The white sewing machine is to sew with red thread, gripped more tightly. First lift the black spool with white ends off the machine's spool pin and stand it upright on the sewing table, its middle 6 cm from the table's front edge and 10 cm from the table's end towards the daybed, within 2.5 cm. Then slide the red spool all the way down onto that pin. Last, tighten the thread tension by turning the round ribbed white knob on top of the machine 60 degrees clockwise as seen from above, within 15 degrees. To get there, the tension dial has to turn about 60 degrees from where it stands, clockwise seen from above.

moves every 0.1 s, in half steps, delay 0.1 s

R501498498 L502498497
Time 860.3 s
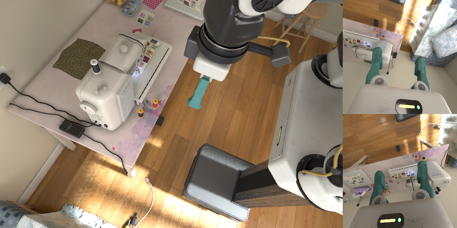C564 R565610379500600500460500408072e628520350 L517577302500600499460500408072e593544317

R501502498 L501502498
R501510498e500512500 L501510498e500512500
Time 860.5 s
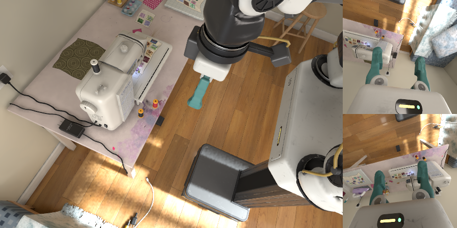C564 R565610379500600500460500408072e628520350 L517577301500600499460500408072e593544317

R502520497e500524500 L501522498e500524500
R504532498e503536499 L502532497e500536500
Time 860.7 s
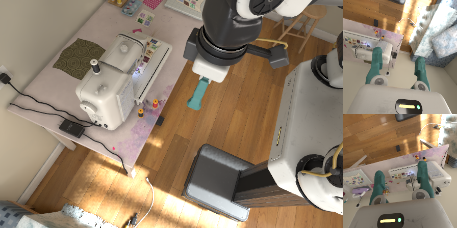C564 R565612379500600500460500408072e628522350 L517580302500600499460500408072e593546317

R503542499e500542500 L502542497e500542500
R501552498e494546501 L504552498e502548501
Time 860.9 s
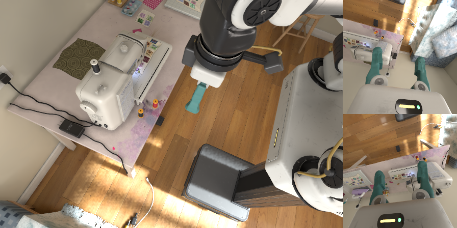C564 R566616379500600500460500408072e628526350 L517584301500600499460500408072e593550317

R501554498e494546501 L503554499e501548503
R501548498e497544501 L501548498e499546502
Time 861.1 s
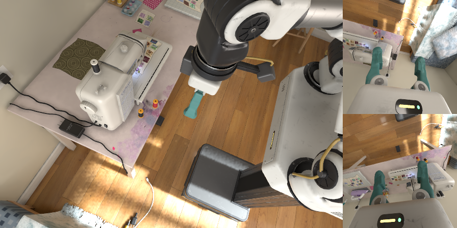C564 R565622379500600500460500408072e627531350 L517590302500600499460500408072e593555318

R502542497e500544500 L502542497e500544500
R502540497e500544500 L502540497e500544500
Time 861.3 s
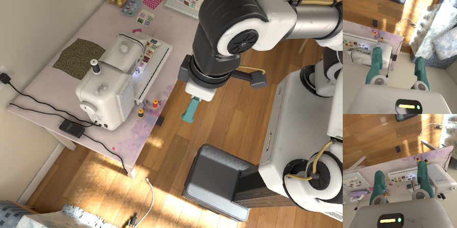C564 R565627379500600500460500408072e627535350 L517594302500600499460500408072e593560318

R502544497e500544500 L504544498e500544500
R501542498e500544500 L503542499e500544500
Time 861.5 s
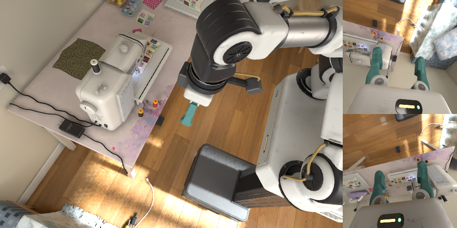C564 R565631379500600500460500408072e627540350 L518599301500600499460500408072e593564318

R501542498e500544500 L501542498e500544500
R501542498e500544500 L501542498e500544500
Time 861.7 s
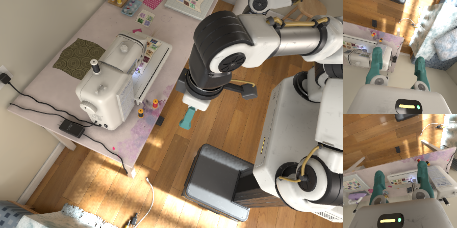C564 R565636379500600500460500408072e627544350 L518603302500600499460500408072e593569318

R501540498e503544499 L501540498e500544500
R503542499e500544500 L502544497e500546500
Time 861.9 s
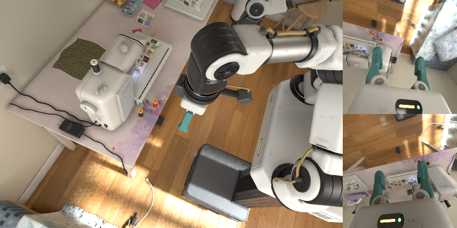C564 R565641379500600500460500408072e627549350 L517609302500600499460500408072e593573318

R503542499e500544500 L502544497e500544500
R502542497e500544500 L501542498e500544500
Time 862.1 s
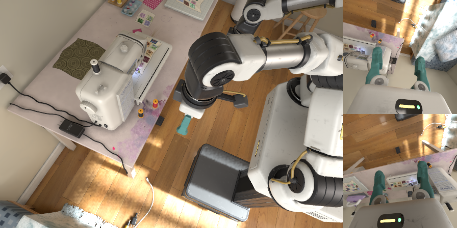C564 R566645379500600500460500408072e627553350 L518613301500600499460500408072e593578318

R502542497e500544500 L501540498e500544500
R501544498e500544500 L501542498e500544500
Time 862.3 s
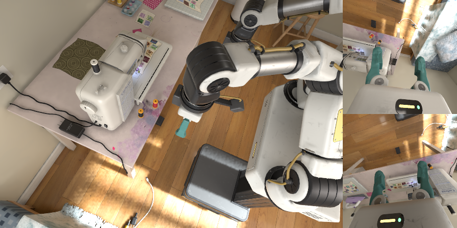C564 R566650379500600500460500408072e627558350 L517618301500600499460500408072e593582318

R501542498e500544500 L504542498e500544500
R501540498e500544500 L503540499e500544500
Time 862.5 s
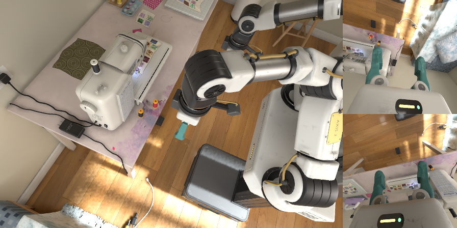C564 R565655379500600500460500408072e627562350 L518622301500600499460500408072e593587318

R501534498e504544498 L501534498e498542499
R501526498e507540497 L501526498e498536496
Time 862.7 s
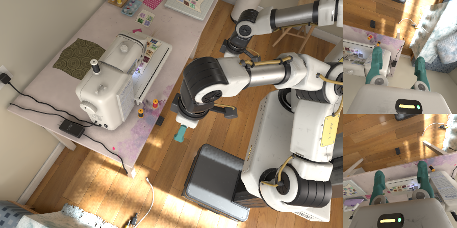C564 R565658379500600500460500408072e627567350 L517626302500600499460500408072e593591318

R501512498e506524499 L502514497e499522497
hold
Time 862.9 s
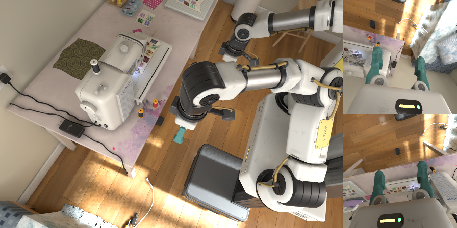C564 R565659379500600500460500408072e628570350 L518627302500600499460500408072e593594317

hold
hold
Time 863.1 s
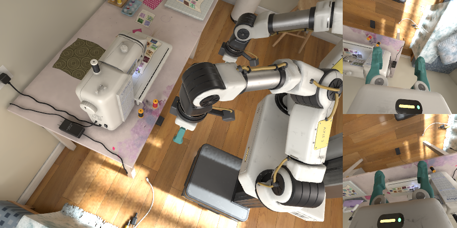C564 R565659379500600500460500408072e628570350 L518627301500600499460500408072e593594317

hold
L486500512502512504480
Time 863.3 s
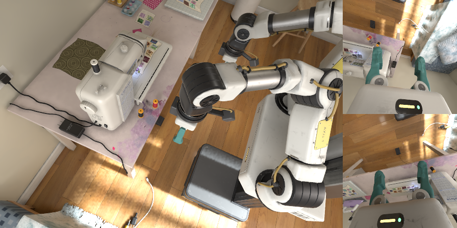C564 R565659379500600500460500408072e628570350 L518627302500600499460500408072e593594317

R503500499 L471502528505528511500
L455502544507548517500
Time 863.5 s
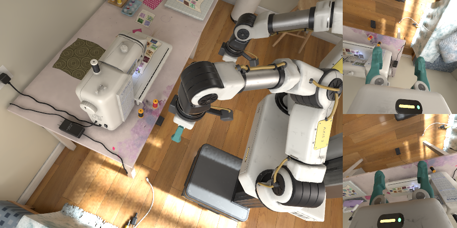C564 R565659379500600500460500408072e628570350 L514627305496600501449499414072e592593317

L443502553507566525500
L440502558506576531500
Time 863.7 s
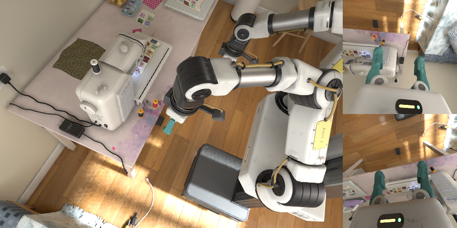C564 R565660379500600500460500408072e628570350 L507628311489599506430496429052e590592316

L442502555503580534500
L449500549499578536500e500484486
